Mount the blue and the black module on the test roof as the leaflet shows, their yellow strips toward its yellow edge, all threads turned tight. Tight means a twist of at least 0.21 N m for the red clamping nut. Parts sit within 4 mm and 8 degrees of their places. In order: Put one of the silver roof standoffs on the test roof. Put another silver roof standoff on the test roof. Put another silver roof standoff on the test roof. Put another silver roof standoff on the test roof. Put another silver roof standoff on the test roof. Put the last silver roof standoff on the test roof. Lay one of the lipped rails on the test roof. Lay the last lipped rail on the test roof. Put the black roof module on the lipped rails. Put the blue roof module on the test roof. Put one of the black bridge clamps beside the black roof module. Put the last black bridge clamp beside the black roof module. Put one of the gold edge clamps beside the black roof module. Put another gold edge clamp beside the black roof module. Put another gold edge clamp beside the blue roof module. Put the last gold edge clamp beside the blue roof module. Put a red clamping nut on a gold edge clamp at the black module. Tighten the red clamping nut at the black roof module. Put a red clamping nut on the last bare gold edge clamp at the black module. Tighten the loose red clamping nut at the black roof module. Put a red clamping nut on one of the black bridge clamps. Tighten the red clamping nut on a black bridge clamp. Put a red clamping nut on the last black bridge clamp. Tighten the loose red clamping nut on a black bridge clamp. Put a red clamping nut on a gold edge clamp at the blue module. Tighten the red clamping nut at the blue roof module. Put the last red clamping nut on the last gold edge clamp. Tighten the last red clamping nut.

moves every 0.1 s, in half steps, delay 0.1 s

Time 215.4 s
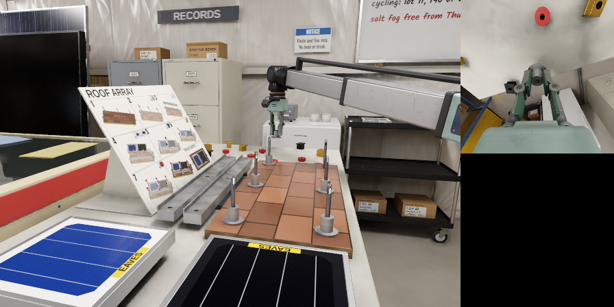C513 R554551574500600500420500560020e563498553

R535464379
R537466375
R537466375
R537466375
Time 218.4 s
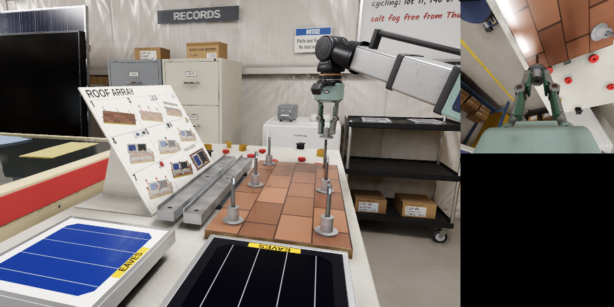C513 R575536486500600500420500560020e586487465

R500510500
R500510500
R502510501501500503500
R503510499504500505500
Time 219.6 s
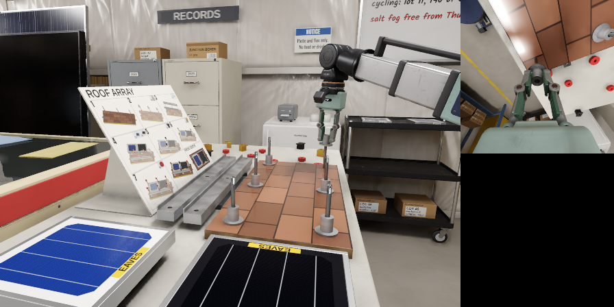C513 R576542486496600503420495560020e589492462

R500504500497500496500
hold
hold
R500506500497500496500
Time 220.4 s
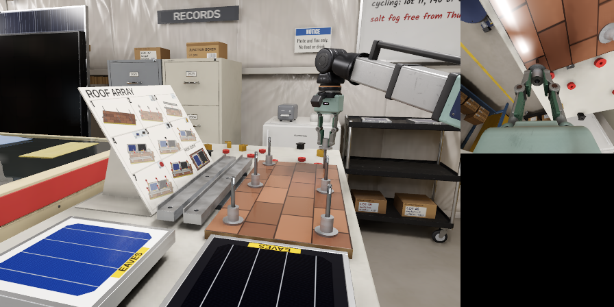C513 R575545486500600500420500560020e587494464

R500562500
R500562500
R500556500
R500542500
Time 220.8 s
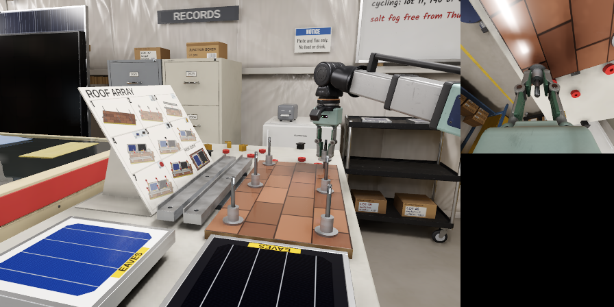C513 R575555486500600500420500560020e587502464

R500530500500500500523
R500516500
hold
hold
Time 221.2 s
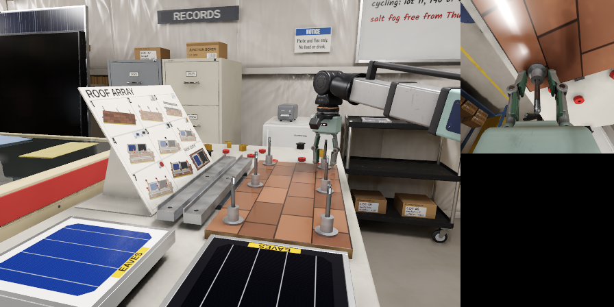C513 R575559486500600500420500560044e587507464

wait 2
R500478500
R500452500
R500416500
R496392498
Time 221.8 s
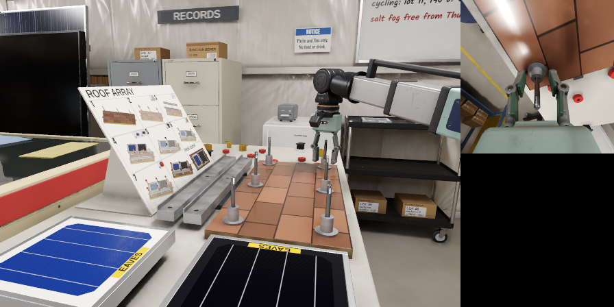C513 R575557486500600500420500560044e587504464

R480394492500498500500
R455412482500494500500
R422446469498490499500
R395474459498486499500
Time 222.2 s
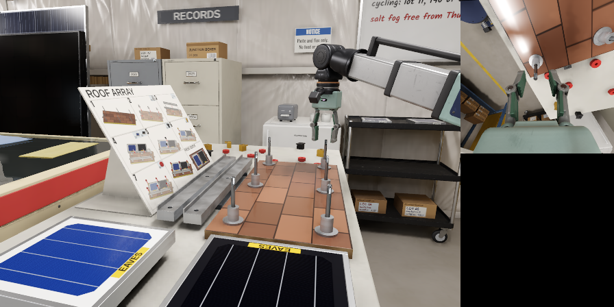C513 R573540485500600501419500559044e584490463

R374492451500482500500
R367498447500482500500
R366500447499482502500
R366500447499482502500
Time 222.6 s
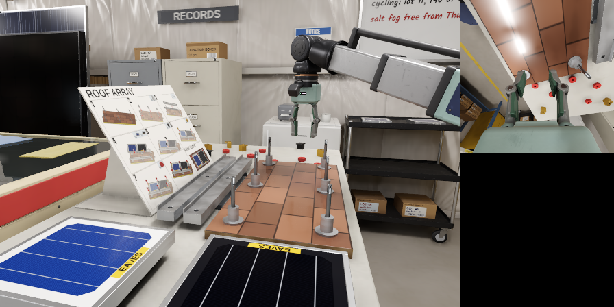C513 R554537477501600500414500551044e568487458

R366500447499482502500
R366500447500482500500
R366500447500482500500
R367502447499482502500
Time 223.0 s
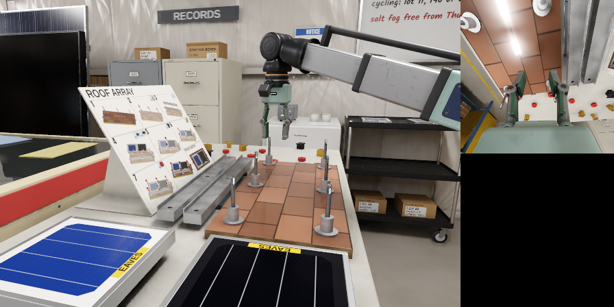C513 R531537469500600500409500542044e548487451

R370506447499482502500
R379518451499484502500
R408550464500488500500
R442580477500492500500
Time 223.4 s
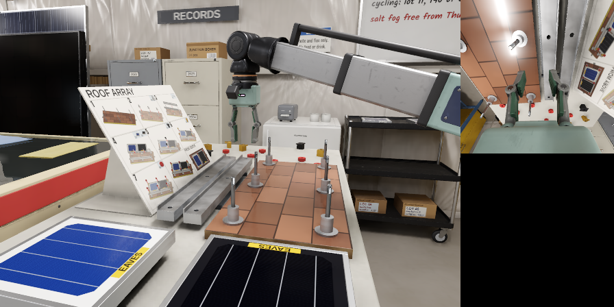C513 R510538460500600500406500533044e528487444

R472584488
R489566495499498502500
R498540499
R500522500
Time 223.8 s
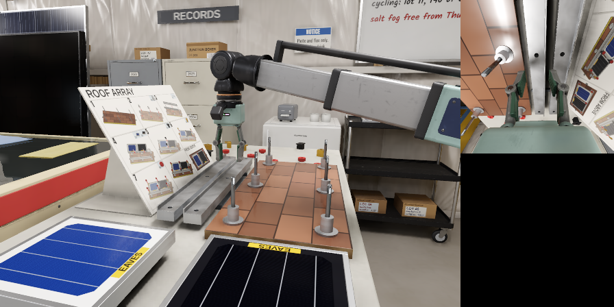C513 R502550457501600500404501530044e521498442

hold
R500504500
hold
hold
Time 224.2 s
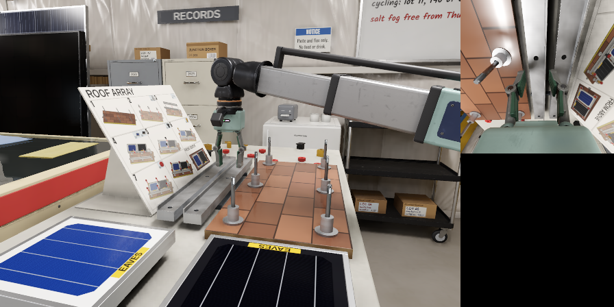C513 R502553457500600500404500529044e522500442

hold
R500508500
R500520500
R500534500
R500544500
R500542500
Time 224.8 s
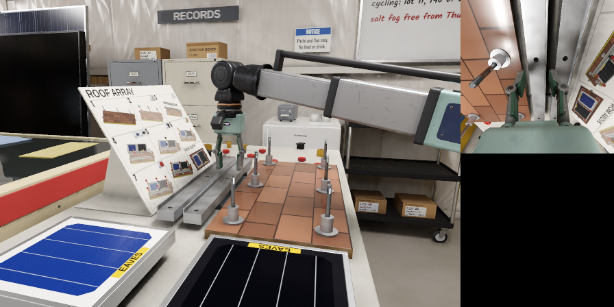C513 R502555457500600500404500529044e522503442

R500534500
hold
R500508500
hold
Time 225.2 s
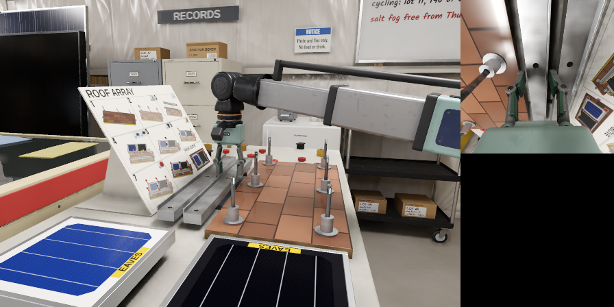C513 R502561457500600500404500529044e522508442

R500502500500500500482
hold
hold
hold
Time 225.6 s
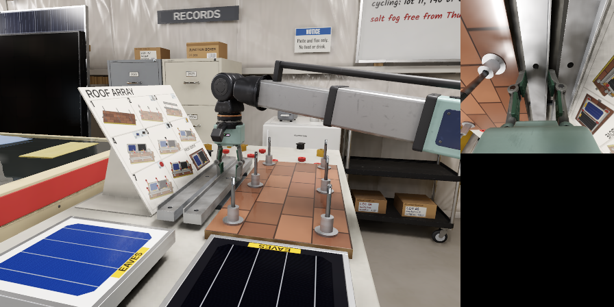C513 R502562457500600500404500529036e522508442

hold
hold
R500484500
R500464500
R500432500
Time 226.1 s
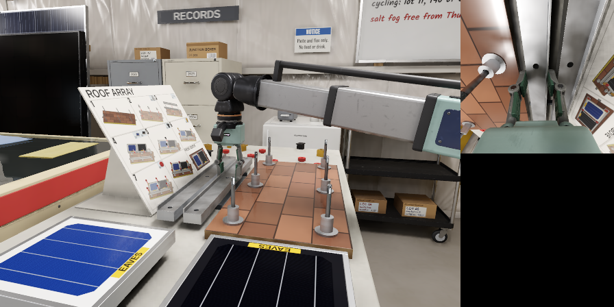C513 R502561457500600500404500529036e522508442

R501404498
R503388499
R508388497
R530410491
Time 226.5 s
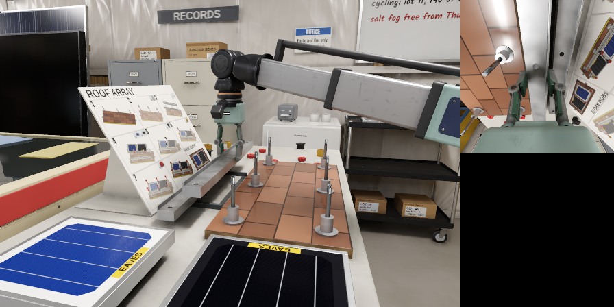C513 R502546457500600500404500529036e522496442

R550438485
R556466484
R545486487
R527496491
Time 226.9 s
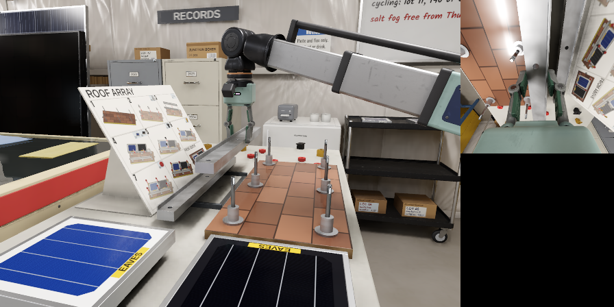C513 R510536455500600500404500529036e528486440

R516500495
hold
hold
hold
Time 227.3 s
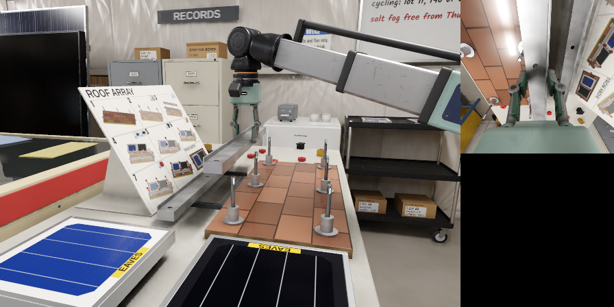C513 R512536454500600500404500529036e531486439

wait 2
R508498497
R516498495498500499500
R530498491499500497500
R536500487
R535500489499500497500
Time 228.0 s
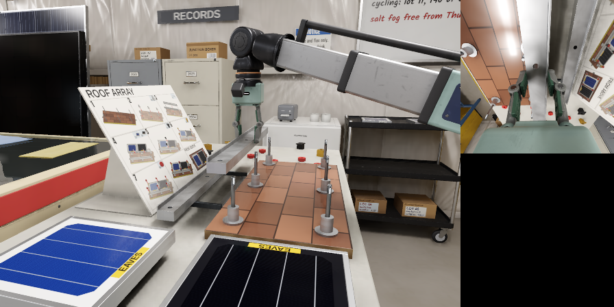C513 R515536453501600500404501529036e533486438

R528500490
R516502495499500497500
R508506497
R503508499
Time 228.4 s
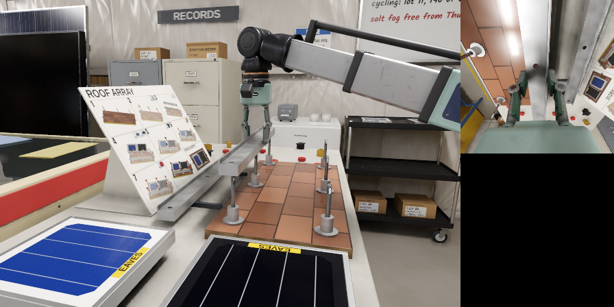C513 R519536452502600500404502529036e537486437

R502508501
R500508500
R500508500
R500510500
